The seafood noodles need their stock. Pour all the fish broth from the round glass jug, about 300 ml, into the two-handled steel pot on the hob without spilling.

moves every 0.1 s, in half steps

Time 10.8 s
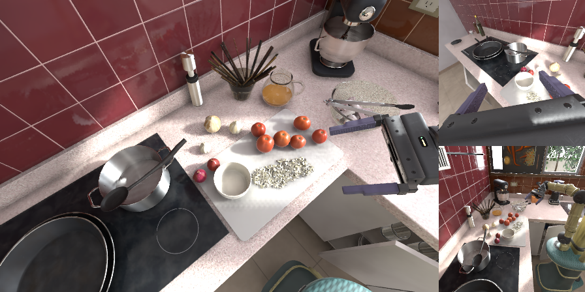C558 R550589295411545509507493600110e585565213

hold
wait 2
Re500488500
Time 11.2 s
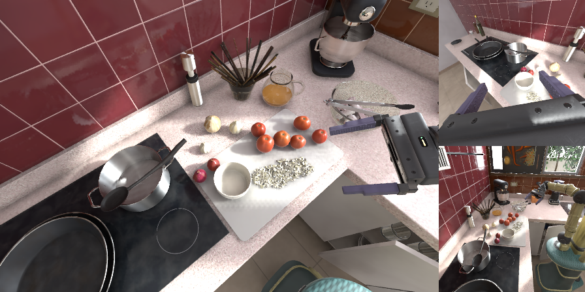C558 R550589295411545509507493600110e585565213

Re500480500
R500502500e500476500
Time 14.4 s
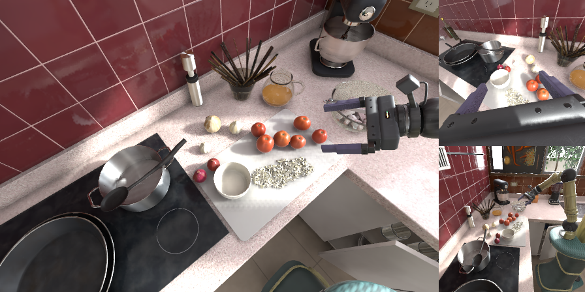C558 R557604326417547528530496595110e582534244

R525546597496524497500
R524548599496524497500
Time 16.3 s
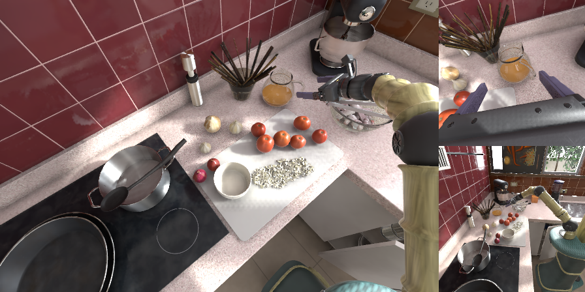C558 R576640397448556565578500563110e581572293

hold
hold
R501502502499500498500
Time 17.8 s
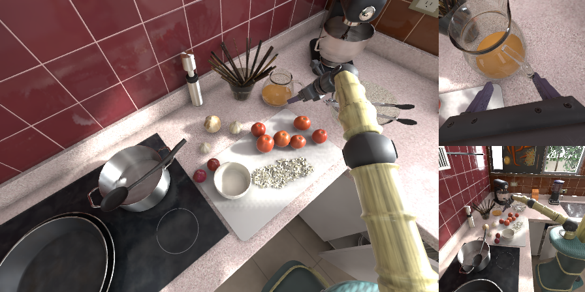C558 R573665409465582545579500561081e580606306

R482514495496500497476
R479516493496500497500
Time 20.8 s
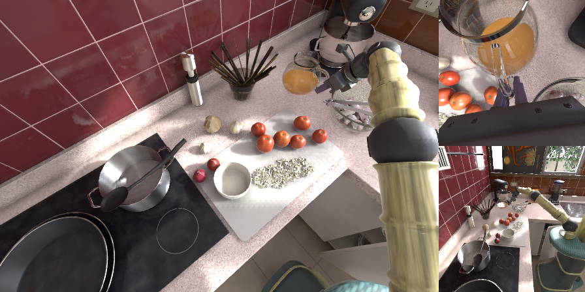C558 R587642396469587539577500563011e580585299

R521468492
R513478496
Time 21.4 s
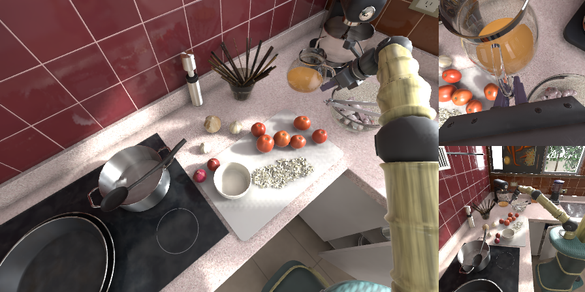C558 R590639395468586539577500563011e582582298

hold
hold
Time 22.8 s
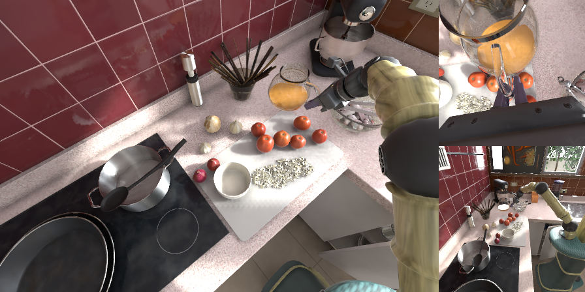C558 R569636370465586538573500568011e562559279

R414480429500494504500e466450436
R410482431500494504500e470456439
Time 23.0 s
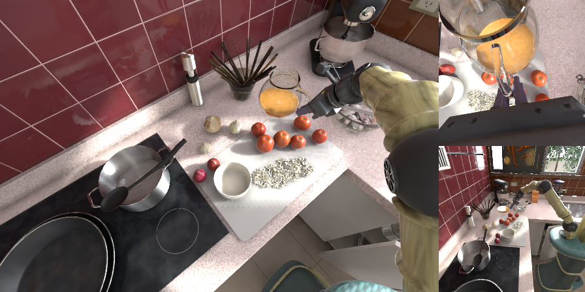C558 R557634360464586536572501570011e557553272

R406482437501494506500e474462442
R406480439501494506500e478470446
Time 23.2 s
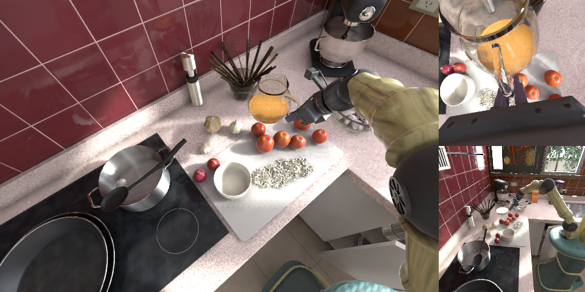C558 R547632354462586535570502571011e554549265

R404480445499494507500e478476451
R400480451499494507500e479480457
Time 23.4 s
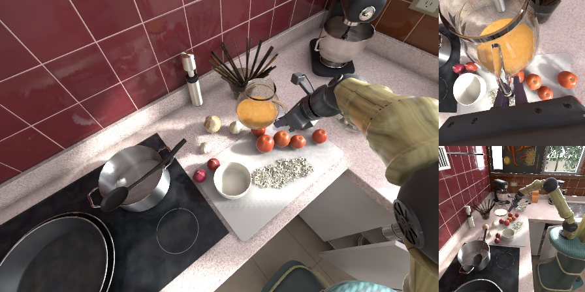C558 R536631348460586532569504573011e550547259

R397482455499494507500e479486461
R397482457499494507500e477490467
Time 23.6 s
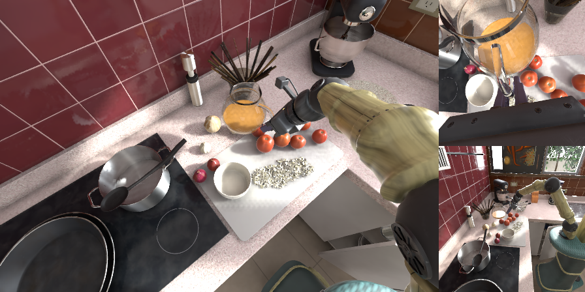C558 R525630343459586530567506574011e547545255

R395482458498494510500e476494469
R396480460496494511500e476498474
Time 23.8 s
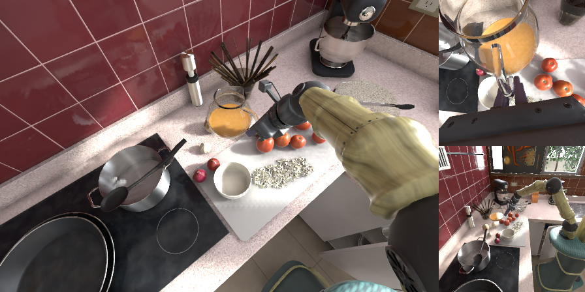C558 R516629339457586528566508575011e544545251

R397482457496494511500e478500478
R397484455495496512500e479502479
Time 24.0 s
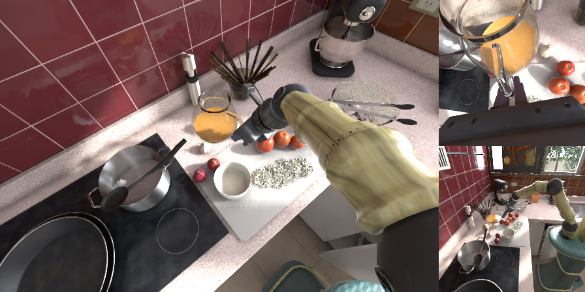C558 R501627334454585524564513576011e541545249

R397484453493496512500e477504485
R398484452489496514500e477506489
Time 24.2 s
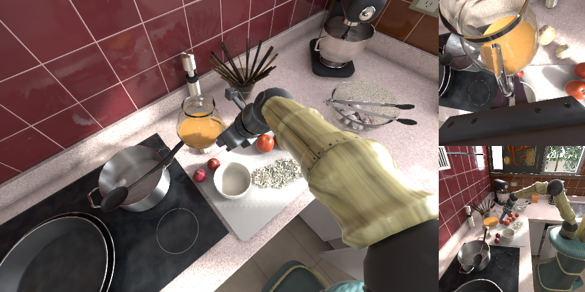C558 R490626328451585520562519576011e537546246

R398484452488494517500e479508493
R399484449488494517500e478510495
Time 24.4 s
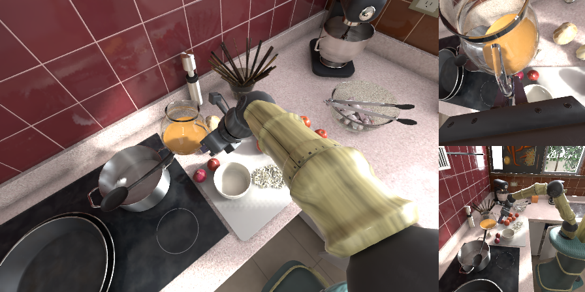C558 R482626324447584515560524576011e534547245

R400484447486496518500e479512497
R401484444482496518500e479514502
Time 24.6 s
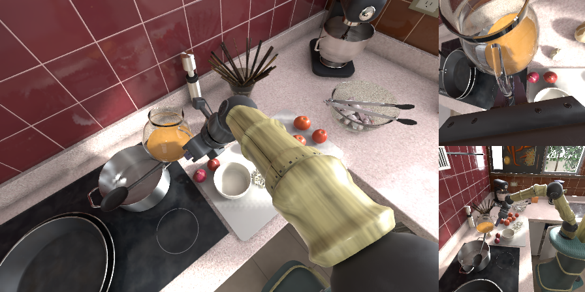C558 R470625318443582509557532575011e532549245

R401486444480496519500e478516504
R400484442479496521500e477518507
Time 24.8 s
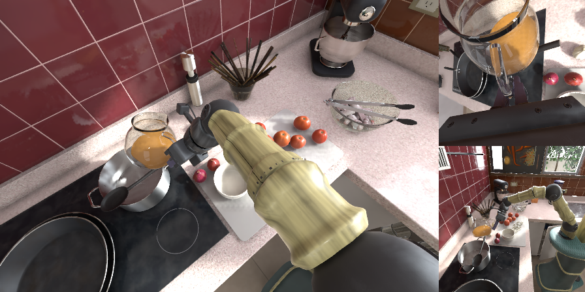C558 R459624312439579501554542573011e529551245

R401486439478496524500e477520507
R404484440478496524500e476520510
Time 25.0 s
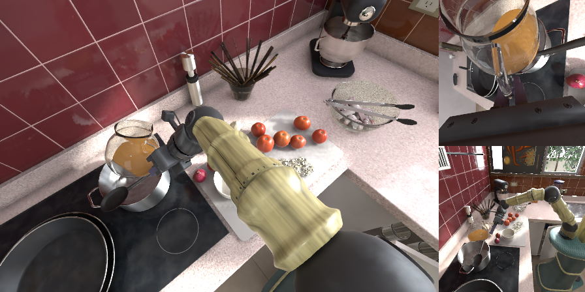C558 R448623305433574492550553569011e526553246

R406484441478496522500e474524511
R410484444478498522500e474524511
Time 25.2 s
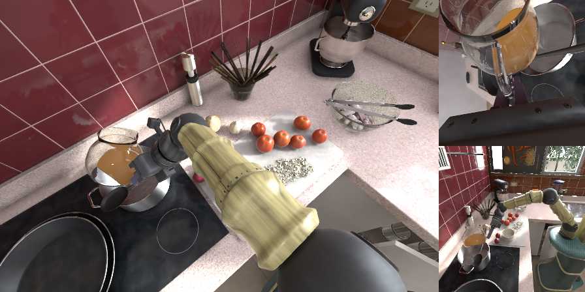C558 R438622299428568484545562564011e522556247

R420486450481498520500e476524510
R436488460486498518500e480520510
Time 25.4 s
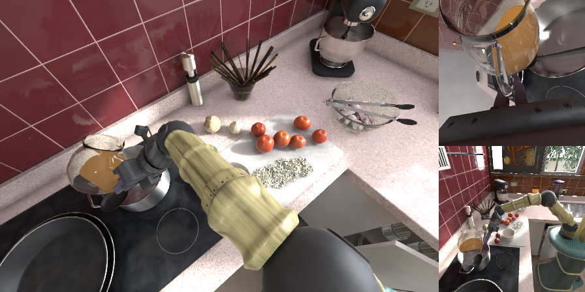C558 R427621292424561476539572558011e520559247

R455488473491498513500
R474490484494500510500
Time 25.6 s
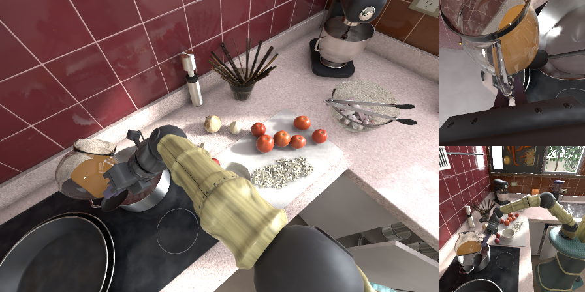C558 R422621289422557474537575555011e518561248

R487492491497500508500
hold
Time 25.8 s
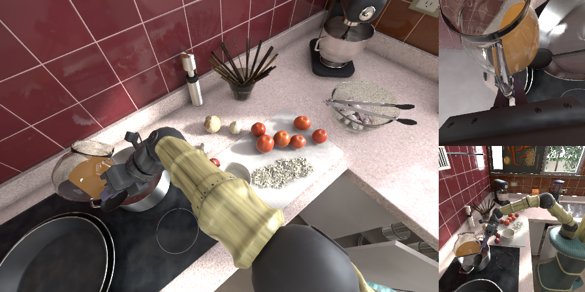C558 R421621288422556473536576553011e517562248

hold
hold
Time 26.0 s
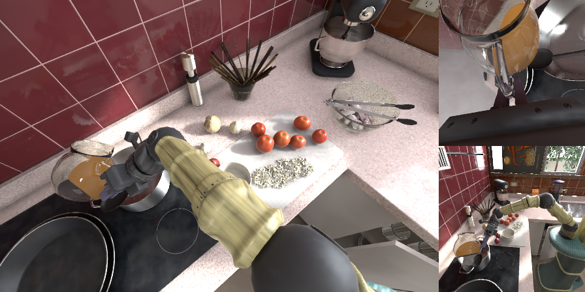C558 R421621288422556473536576553011e517562248

hold
hold
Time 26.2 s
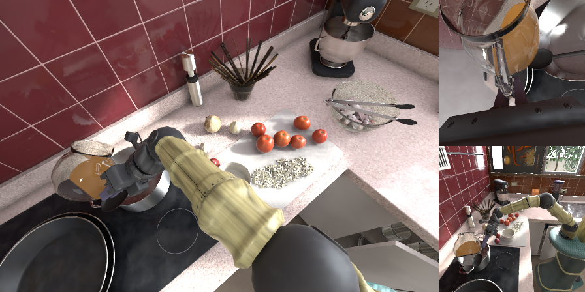C558 R421621288422556473536576554011e517562248

R502490499
hold
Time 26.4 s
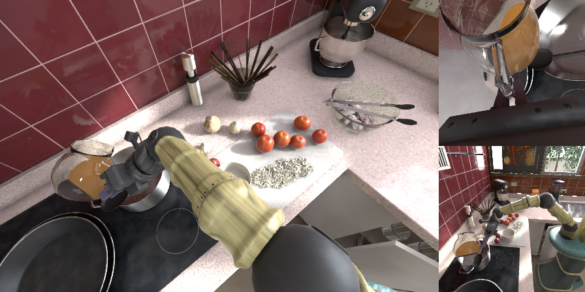C558 R421620288422556473536576553011e517562248

hold
R501494502
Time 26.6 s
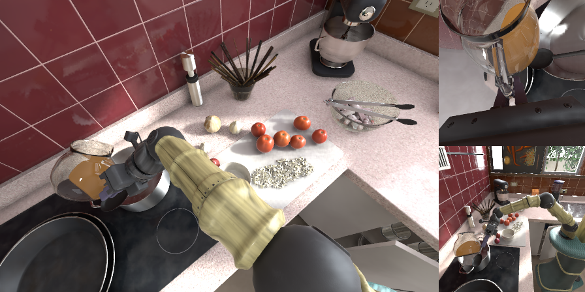C558 R421620288422556473536576554011e517562248

hold
R500494500
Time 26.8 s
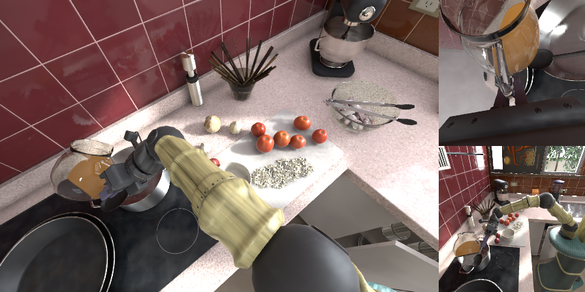C558 R421620288422556473536576554011e517562248

R496494496495500507500
R488496490487500511500
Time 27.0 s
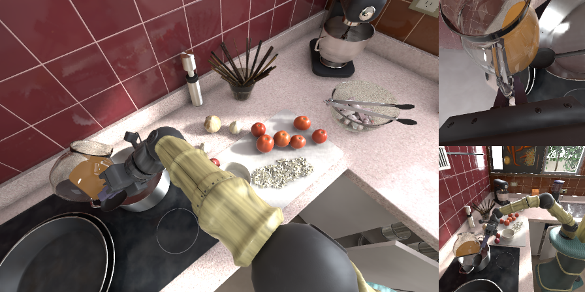C558 R420620287421554471535579550011e517563249

R481498489484502512500
R479496488480502514500
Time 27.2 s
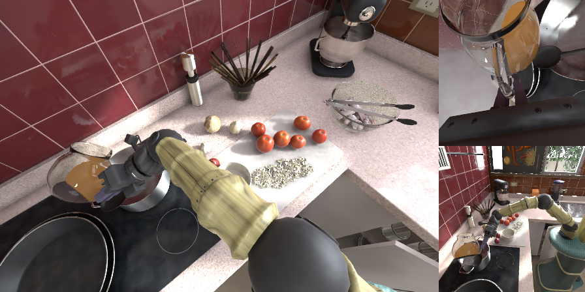C558 R418621287419550468533582546011e516564251

R480496486479500517500
R479496490479500517500
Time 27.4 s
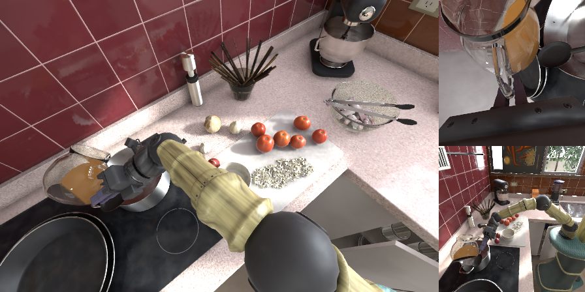C558 R416621285417543464529588538011e516567253

R479498490478502515500
R480498492478502515500
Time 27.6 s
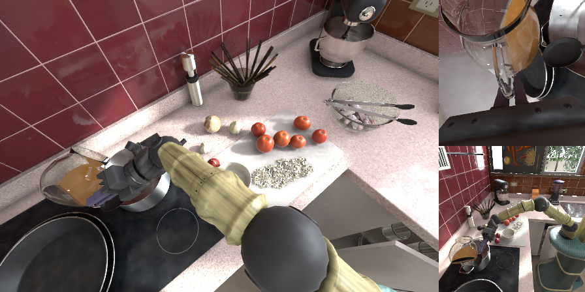C558 R413621284415534461525593527011e515569255

R488496495482500513500
R496492502487500511500
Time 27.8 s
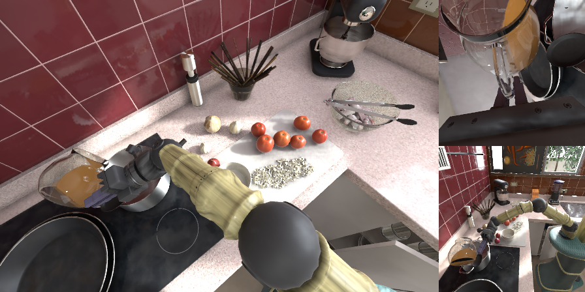C558 R411621283414528458521596520011e514572257

R502490504491502509500
R504490503493502508500
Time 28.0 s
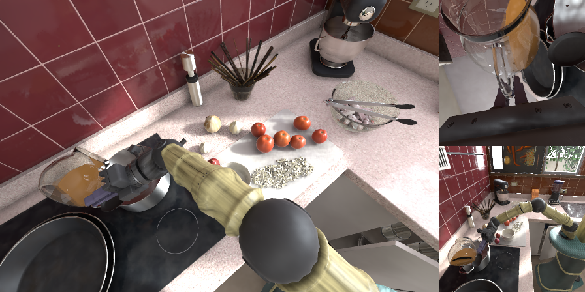C558 R412621284413525458520597516011e515573259

R503488501493500508500
R501488502493500508500
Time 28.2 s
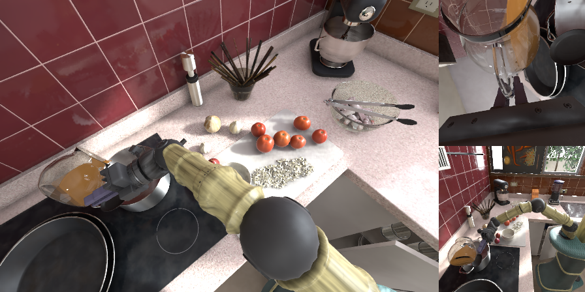C558 R412620284413522457519597513011e515573259

R502488504494500510500
R504490503494500510500
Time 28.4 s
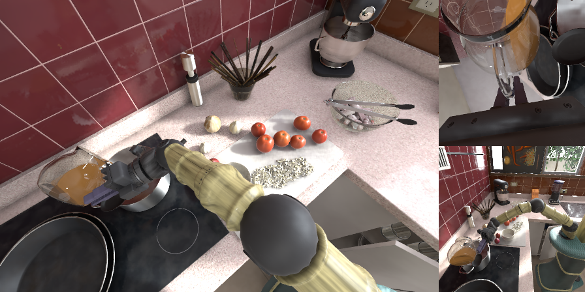C558 R412619284412519456516598509011e515574261

R504490503493502508500
R502490504493502508500
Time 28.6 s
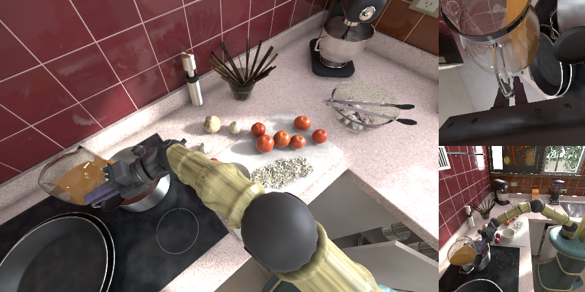C558 R412619285411516457515599505011e515574261

R502490504493500508500
R503490505493500508500
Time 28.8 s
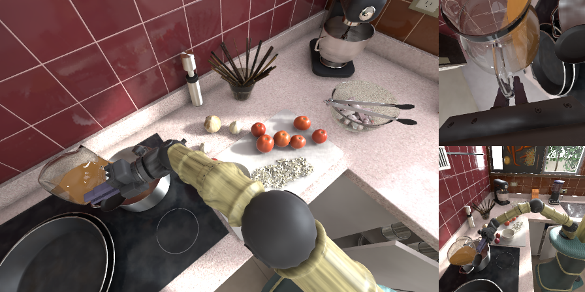C558 R412619285411514456514599503011e516575262

R503488505494502510500
R504484503494502510500
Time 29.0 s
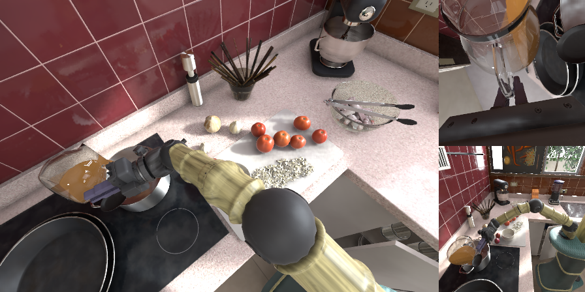C558 R412618286410509457511599498011e516576263

R504486503493500508500e498504501
R503486505493500508500
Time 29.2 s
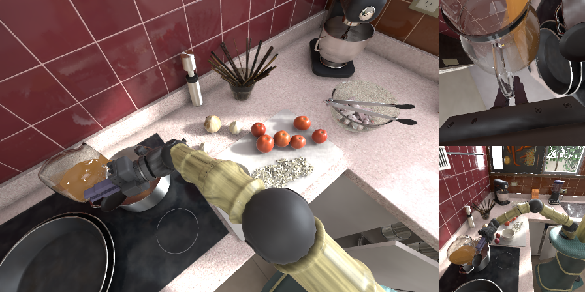C558 R412617286410507456510599495011e516576264

R502486504493500508500
R503486505493502508500
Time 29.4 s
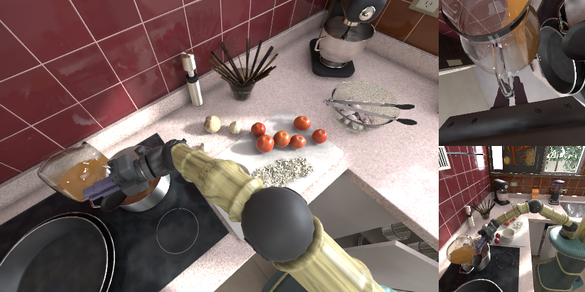C558 R412615287410504456508599491011e516576264

R504486504493502508500
R504488504493500508500
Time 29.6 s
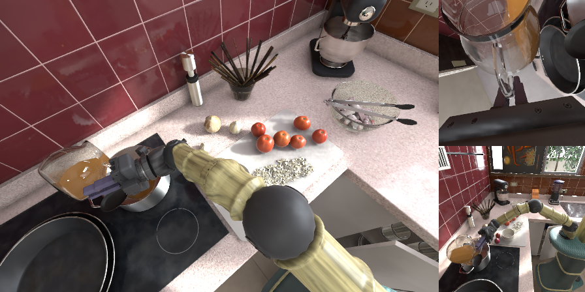C558 R412615287410501457507599487011e516577265

R503486505493500508500
R503486505493502508500
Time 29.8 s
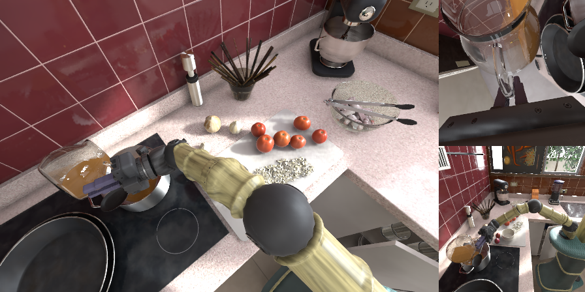C558 R412614288410497457505599484011e517577266

R503486505493502508500
R503488505493502508500
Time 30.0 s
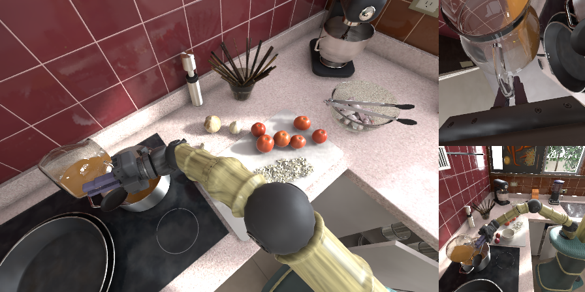C558 R413613289409494458503598480011e517577266

R503488505493502508500
R504488504493500508500
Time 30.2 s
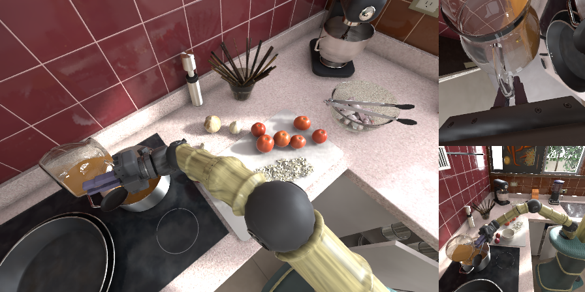C558 R413612290409491459501597477011e517578267

R505486506491500509500
R504486509491502509500
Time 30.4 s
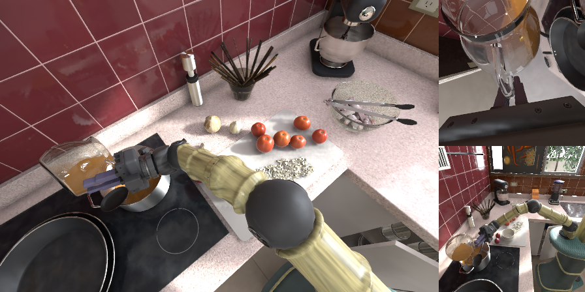C558 R413611291409487460499596473011e518579268

R504486509488502508500
R504484509488502508500
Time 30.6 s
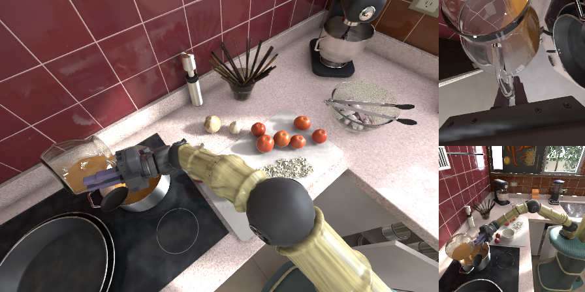C558 R413610292409484461497595468011e518579269

R505484511489502510500
R505486511487502511500
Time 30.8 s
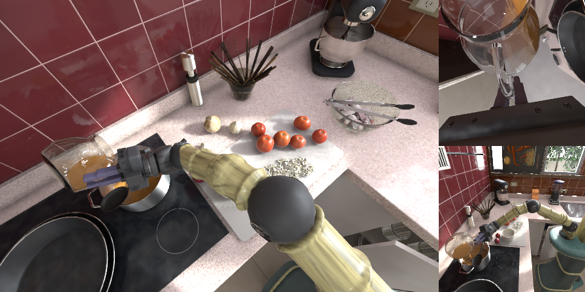C558 R414608293409480463494593463011e519579270

R505488511487502509500
R504488509487502509500
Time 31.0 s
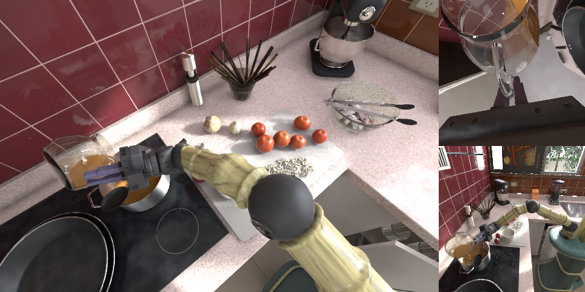C558 R414607294410475465492590458011e519580271

R505486511487502511500
R505488511489502510500
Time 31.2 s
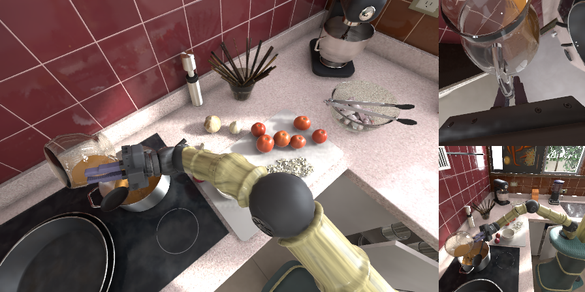C558 R415606296410471467488588453011e519581272

R505488511488504508500
R505488511487504509500
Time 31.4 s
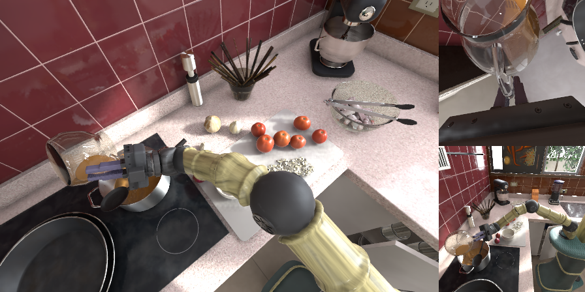C558 R415605297410467471486585449011e520581273

R505486511487502509500e497506499
R506490513488502508500e498506501
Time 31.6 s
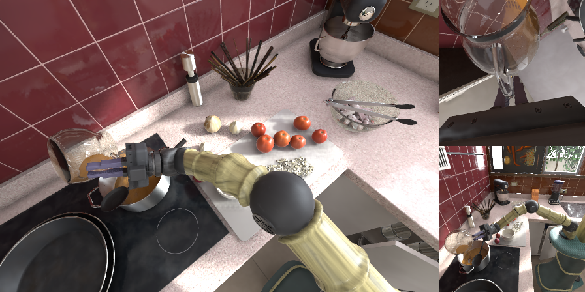C558 R416604298411464473484582444011e520582273

R504492509490502507500
R504492509491502509500
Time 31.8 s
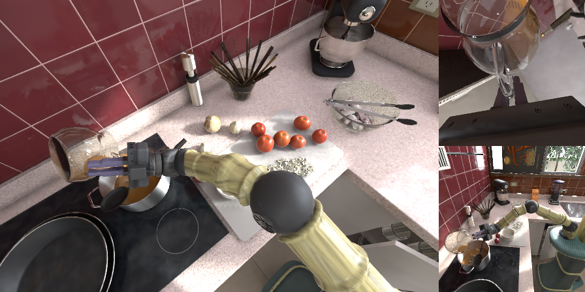C558 R416604299411461476481579441011e520582273

R504494507493502508500
R504494504
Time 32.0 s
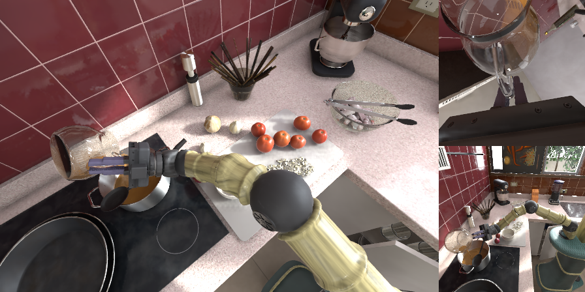C558 R416604300412459477480577439011e520583274

R503494501499500503500
R502494499
